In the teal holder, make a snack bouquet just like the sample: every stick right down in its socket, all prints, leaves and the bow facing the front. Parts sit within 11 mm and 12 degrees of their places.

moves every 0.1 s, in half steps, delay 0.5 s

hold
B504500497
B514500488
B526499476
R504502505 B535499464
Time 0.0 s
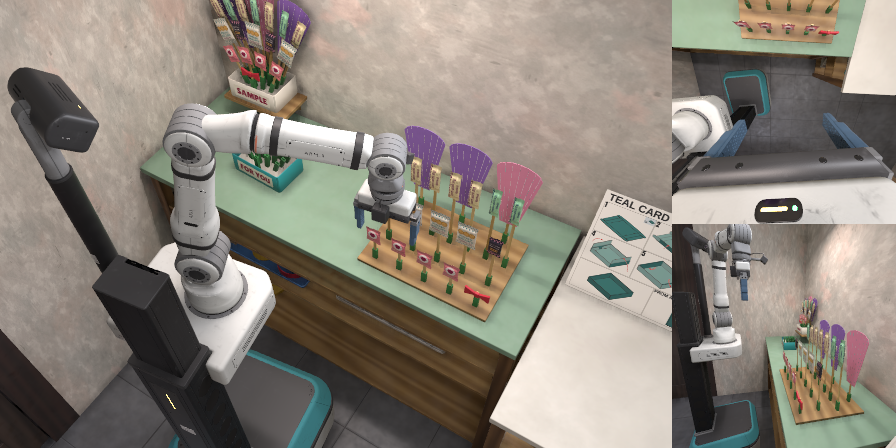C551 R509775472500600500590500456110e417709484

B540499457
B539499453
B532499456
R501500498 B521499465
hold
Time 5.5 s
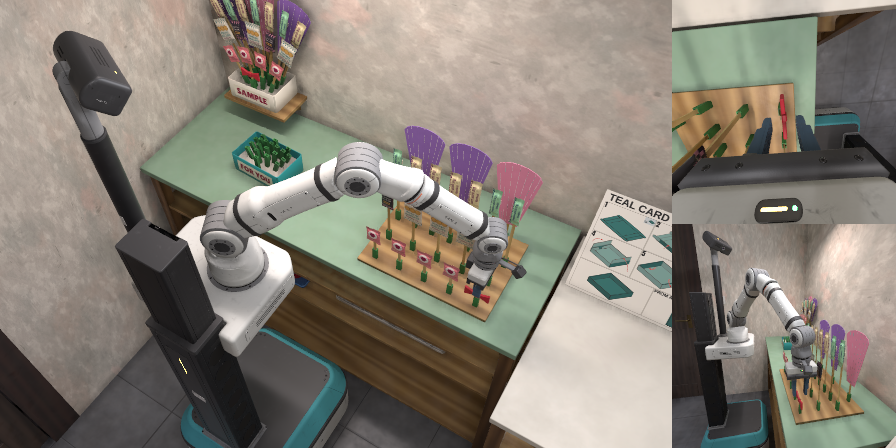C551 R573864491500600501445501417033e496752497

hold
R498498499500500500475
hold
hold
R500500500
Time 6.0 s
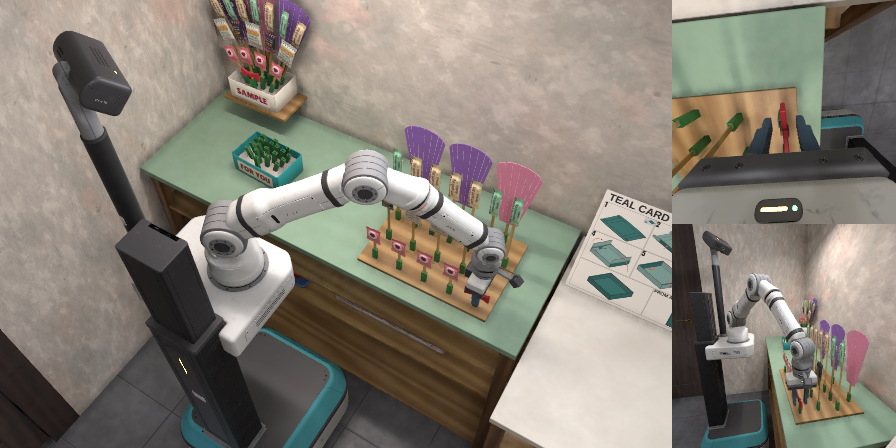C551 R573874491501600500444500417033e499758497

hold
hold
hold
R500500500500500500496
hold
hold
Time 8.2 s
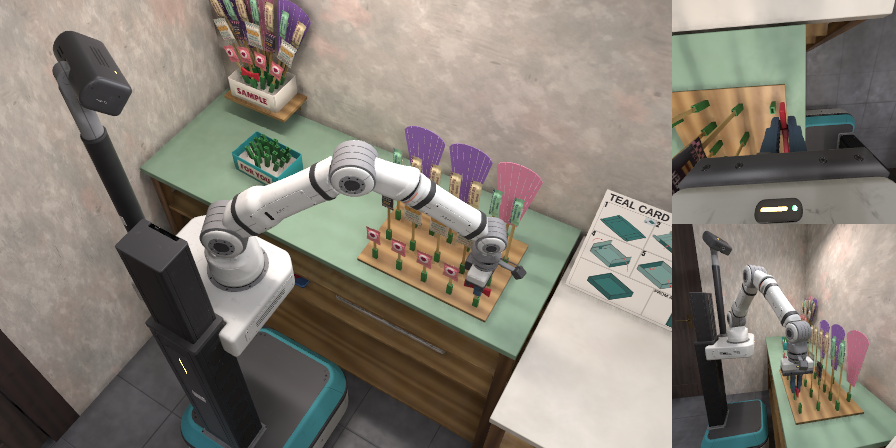C551 R570858485500600500446500416011e492748495

R405488563499504502500
R406488566499504502500
R408488567499504502500
R411486566
R411488566501504503500
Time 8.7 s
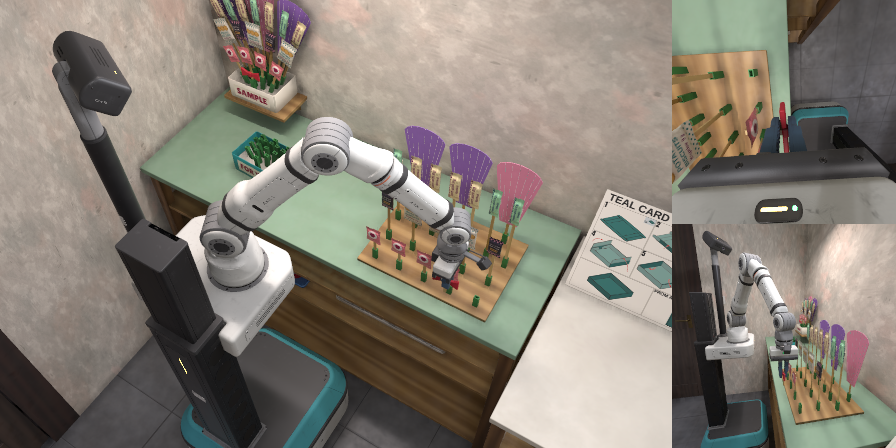C551 R548853491500600498447499415011e478732499

R408488567501504503500
R410488568501504503500
R410488568502504501500
R411490569502504501500
R414492572500504500500
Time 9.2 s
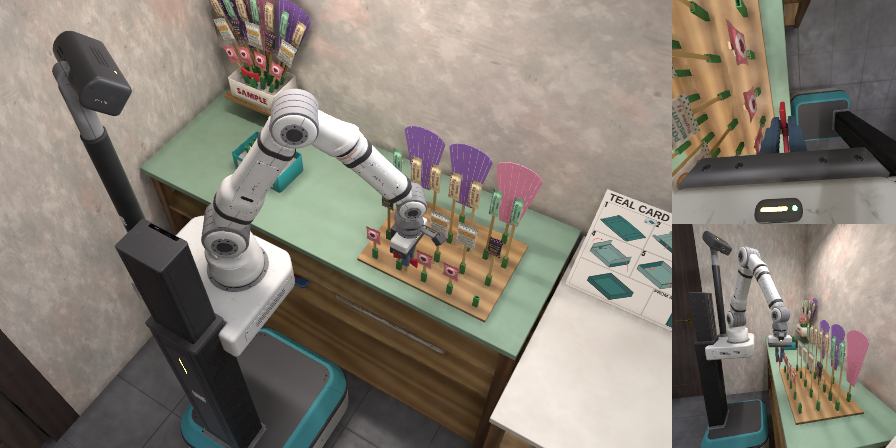C551 R524849508500600497444497417011e462721507

R416494576
R419496580502502501500
R424498583
R427500585503502502500
R428502588
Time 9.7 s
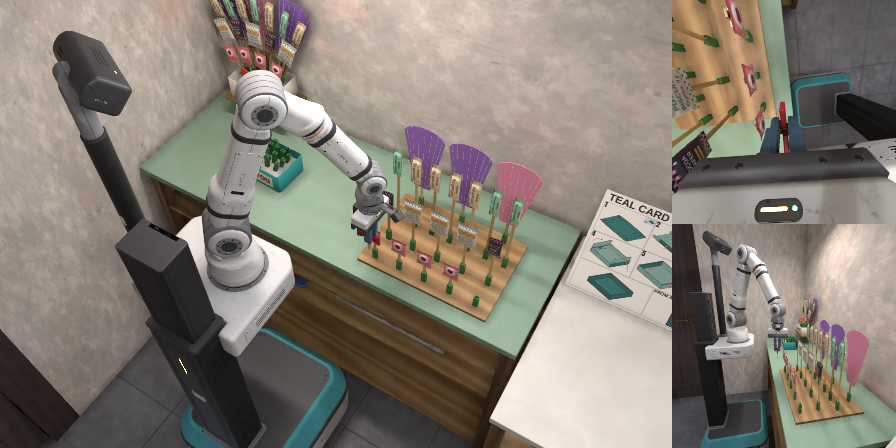C551 R500847525499600497441497419011e446713514

R429502590
R429502590
R429502590503500499500
R429502590
R429502590
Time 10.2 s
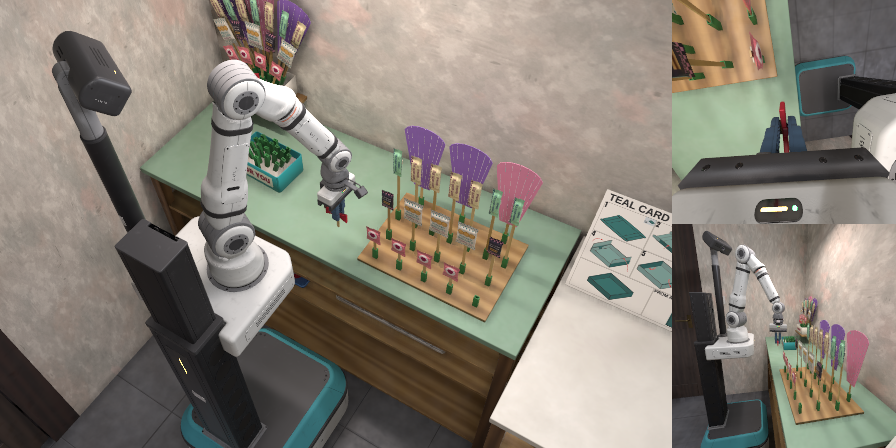C551 R479846546499600497440497420011e434711519

R431502591
R431502591503502502500
R428502592
R429502590
R428504592502500501500
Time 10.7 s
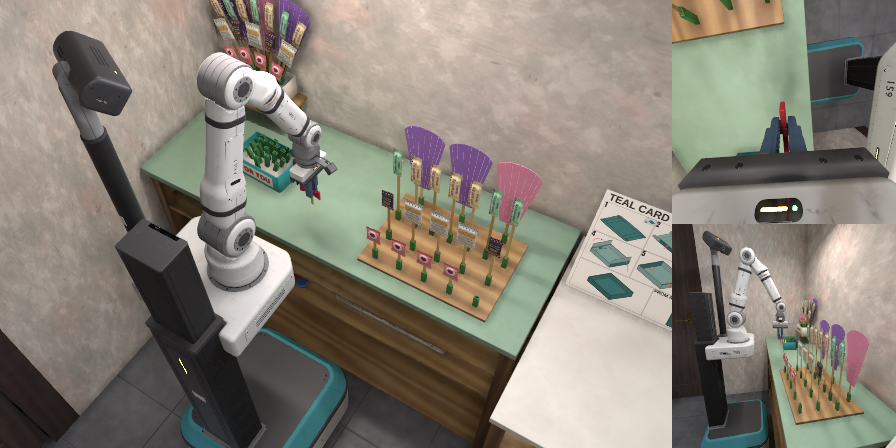C551 R460846568500600498439498420011e428711527

R430504593503500499500
R428504592
R429502590
R434504586
R440504579
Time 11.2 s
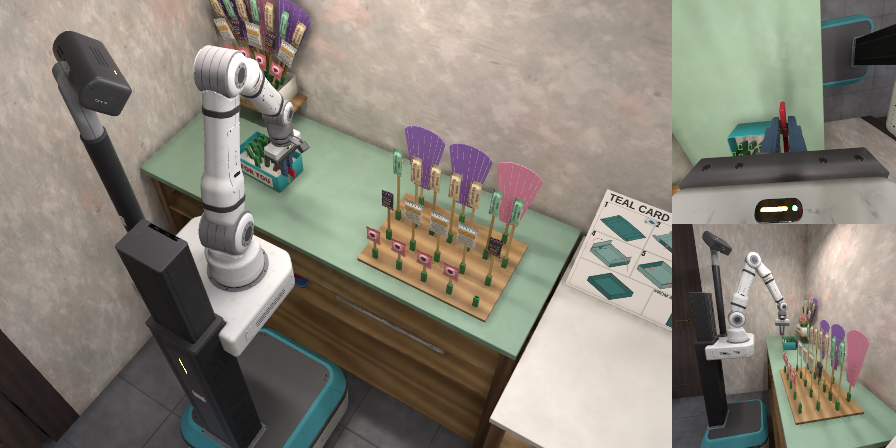C551 R441847591500600499439499421011e424714539

R454504559502500501500
R468502539
R484502519
R496500507
hold
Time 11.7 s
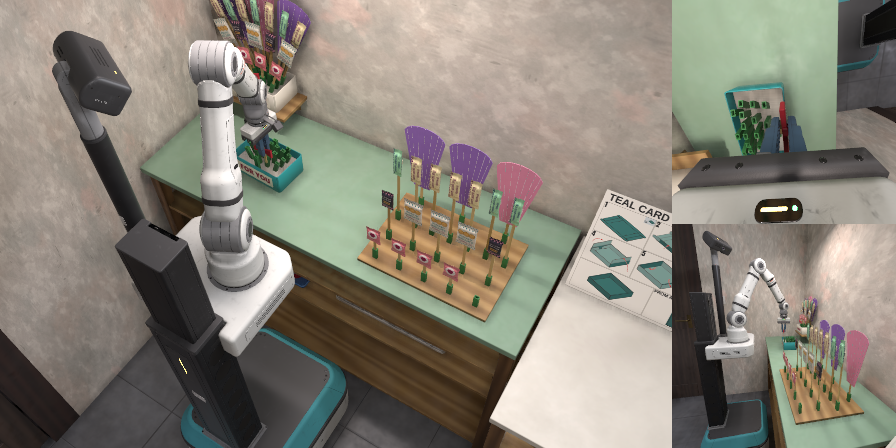C551 R423848614501600499439500421011e417719553

hold
R500500500
R500504500501500498500
R498508499
R498510499
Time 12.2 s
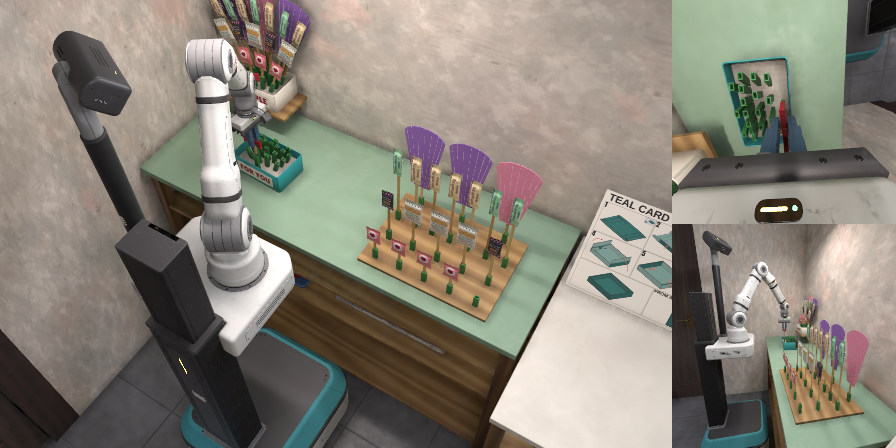C551 R415849623500600500439500421011e414722559

R498510499499500497500
R498510499
R498508499
R498510499
R500510500
R500512500
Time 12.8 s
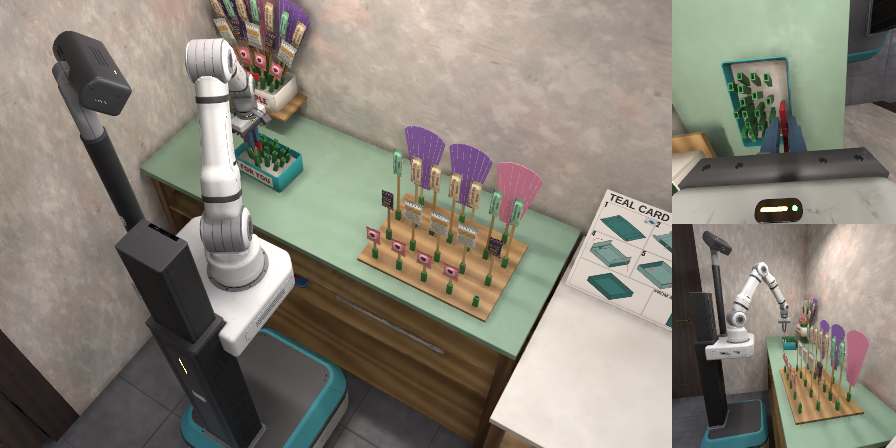C551 R415850623501600500439501421011e414723559

R500512500
R500512500
R501512498
R501512498
R501512498
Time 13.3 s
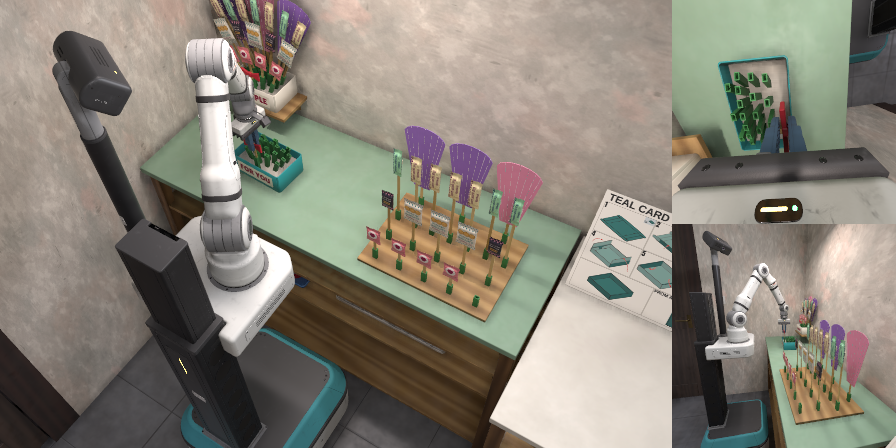C551 R415853623502600500439501421011e413724561

R500512500
R500512500
R501512498
R501512498
R501510498
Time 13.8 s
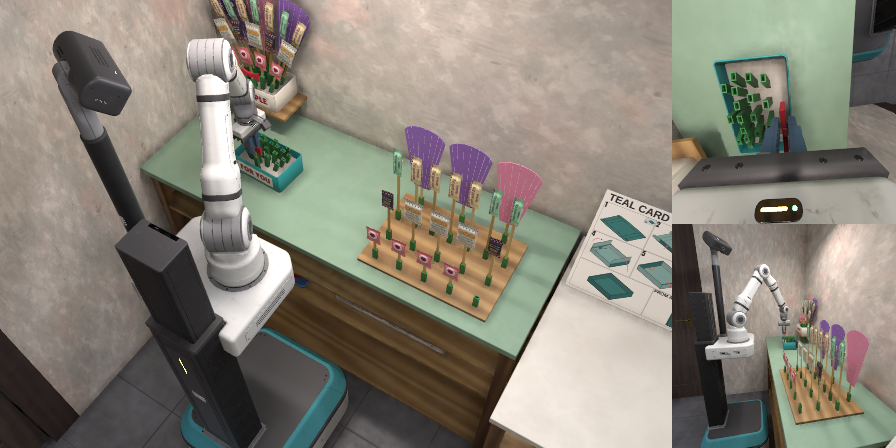C551 R415856622502600501439502421011e413725563

R502510501
R502512501
R500512500
R500510500
R501508498
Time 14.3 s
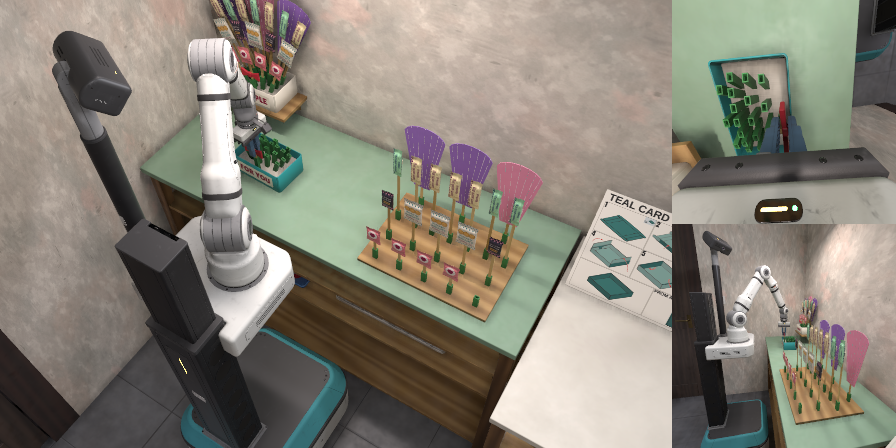C551 R414859622502600501439502421011e413727565

R500500500
hold
hold
hold
hold
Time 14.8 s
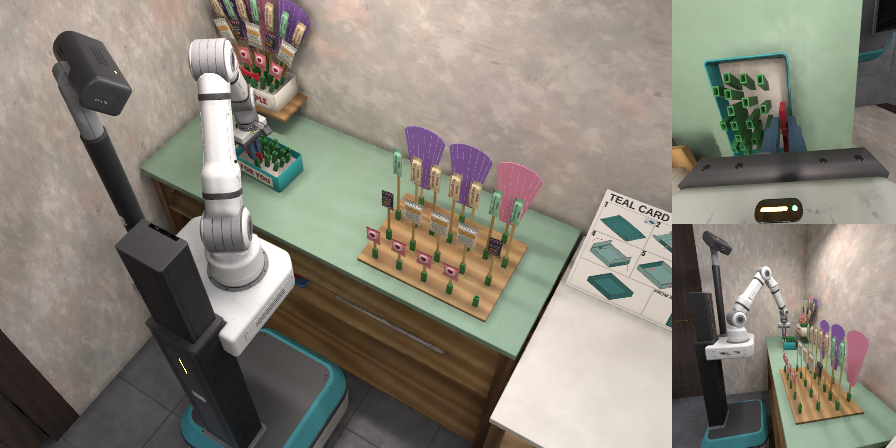C551 R415862623502600500439502421011e413728567

hold
R500500500500500500515
hold
hold
hold
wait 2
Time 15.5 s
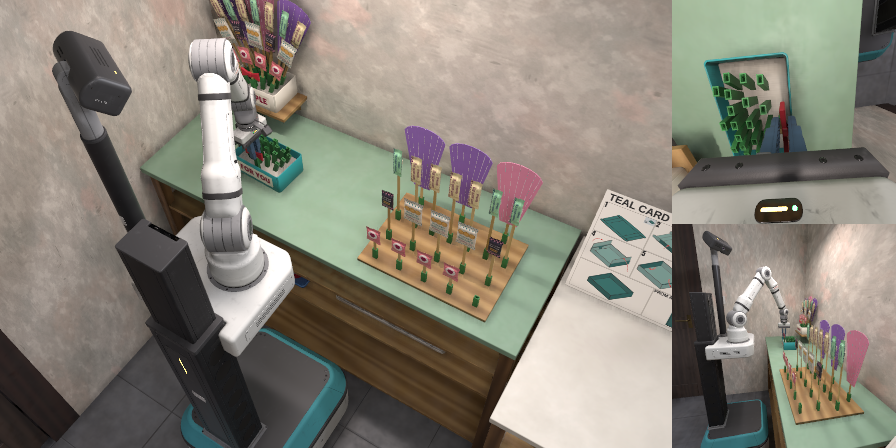C551 R415862623502600500439501421011e413728567

R501484498
R501468498
R505456496
R511454490500500500508
R527458474
R545466454500498500500
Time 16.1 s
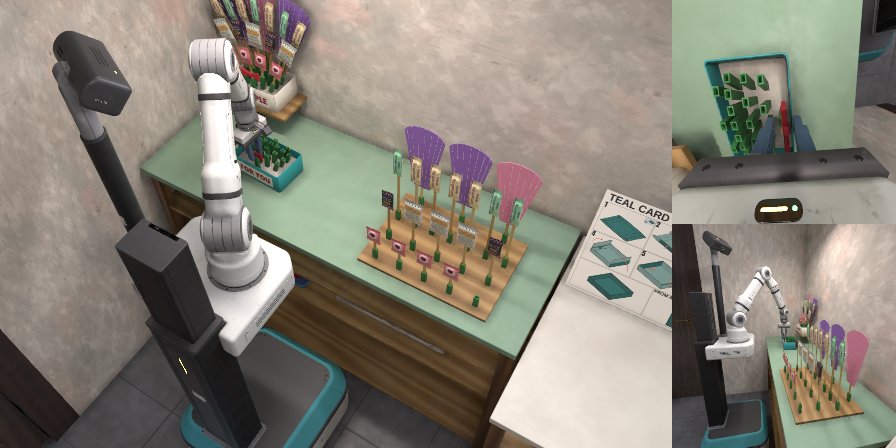C551 R415862623502600500439501421026e413728567

R562476437
R572484428
R577490424498498499500
R578494422
R579496421500498500500
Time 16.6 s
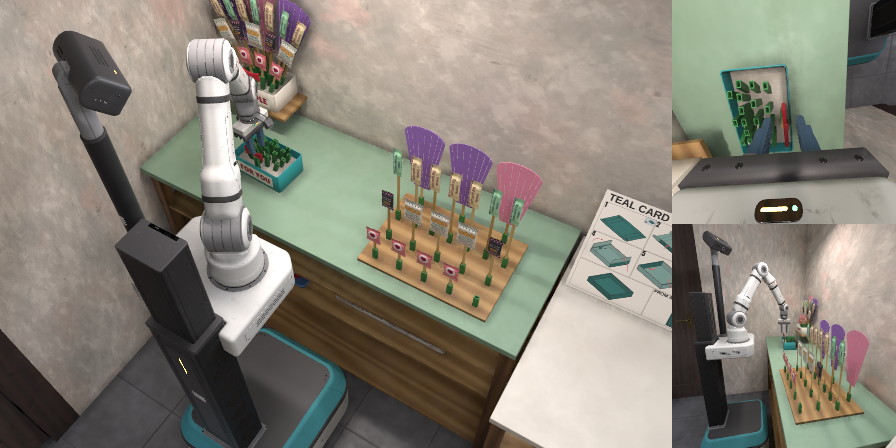C551 R419851619502600500439502421034e414722559

R579496421
R580496422500498500500
R579496424
R579496423498498499500
R580496422
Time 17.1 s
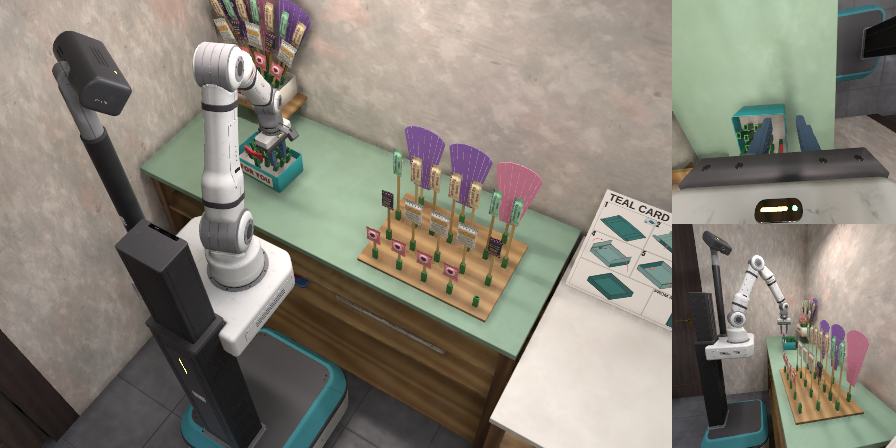C551 R438848600502600500440501420034e422716545

R580496422498498499500
R580496422
R579496423498498499500
R580496422
R582496423498498499500
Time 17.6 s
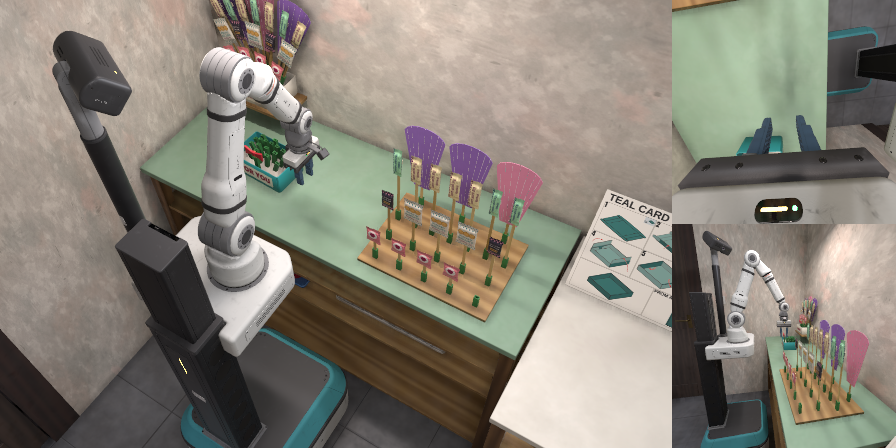C551 R458847580501600501441501419034e429713534

R582496423
R581498425500498500500
R581502425
R578506430498498499500
R570510439498498499500
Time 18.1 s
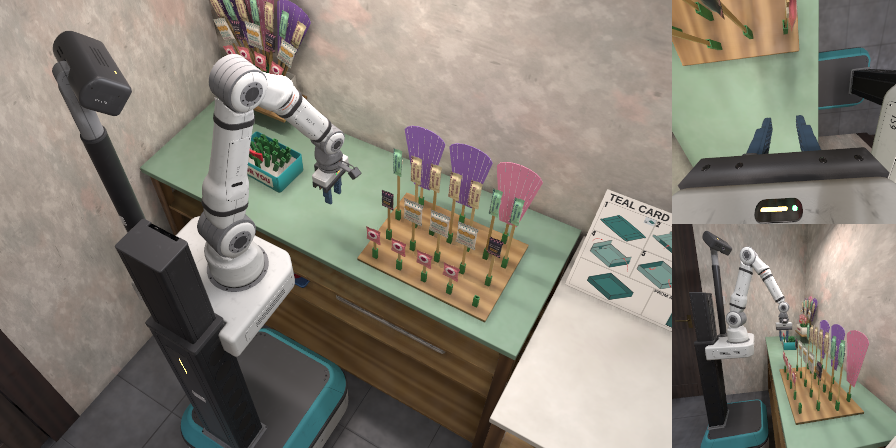C551 R479846559501600501443501418034e435712525

R554510455
R538510471
R520506486498498499500
hold
hold
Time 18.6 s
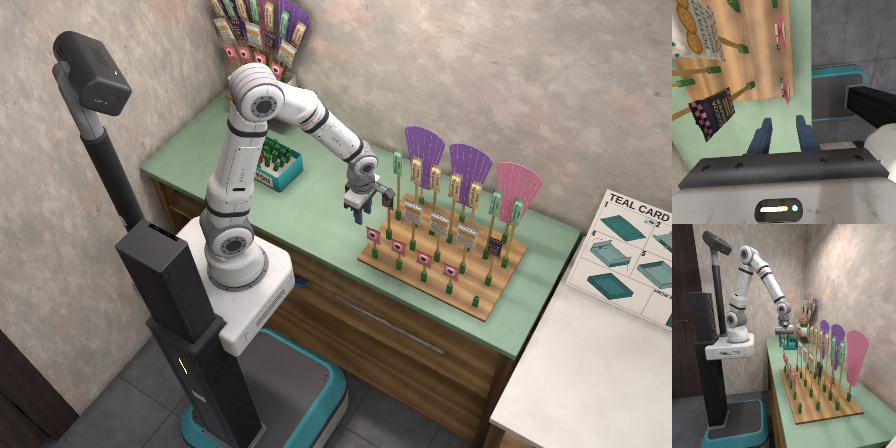C551 R499846540500600501444501417034e445714519

hold
R499508502
R499518502
R500530500
R500540500
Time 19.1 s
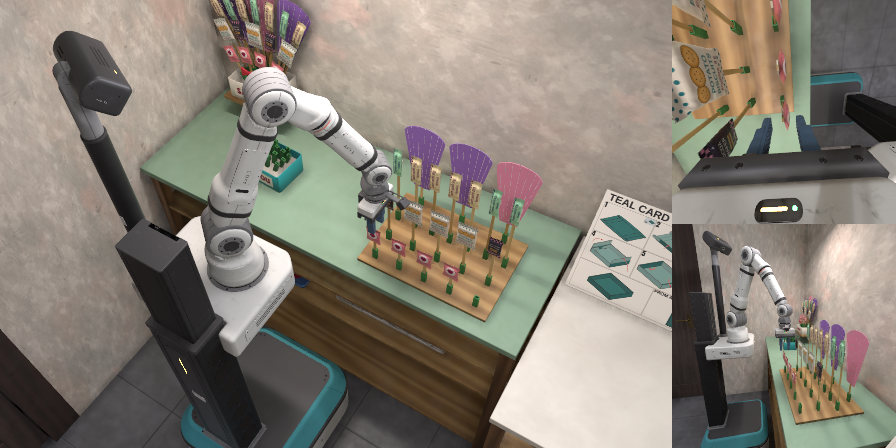C551 R506848535501600501445501417034e451716518

R500544500
R500544500
R500534500
R500524500
R500512500
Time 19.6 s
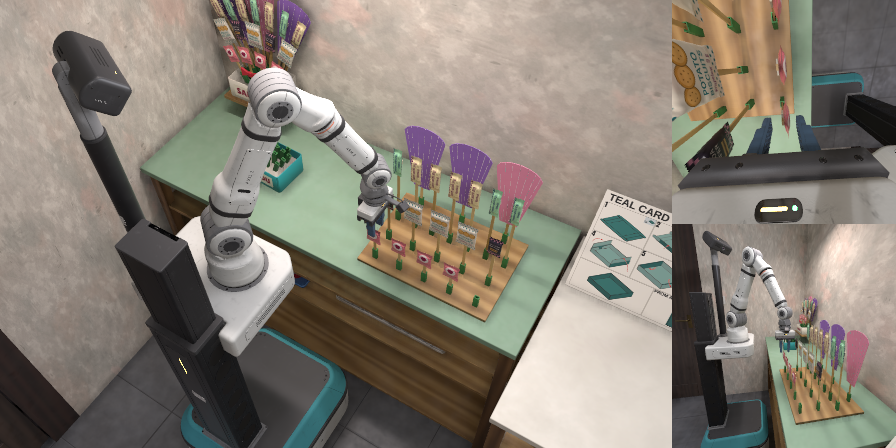C551 R506852535501600500445501417034e453717519

hold
hold
R500500500500502500475
hold
hold
